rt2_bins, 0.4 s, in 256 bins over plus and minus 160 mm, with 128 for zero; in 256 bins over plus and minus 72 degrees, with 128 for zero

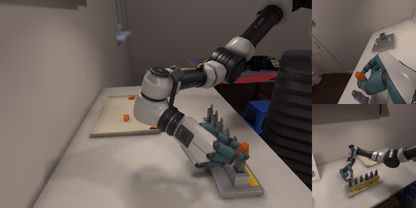R 526 -183 102, -55 73 -41, 79 61 4, 7, tips 16 31 124, 15 61 125, 6 45 63, -10 43 55, -22 42 50. Base. Camera 867 -147 366, -73 -53 -44, -57 82 -4

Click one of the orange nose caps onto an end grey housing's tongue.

0 128 128 123 128 128 128 255 127 133 126 129 123 126 128 128 128 128 128 128 128 128 128 128 128 128
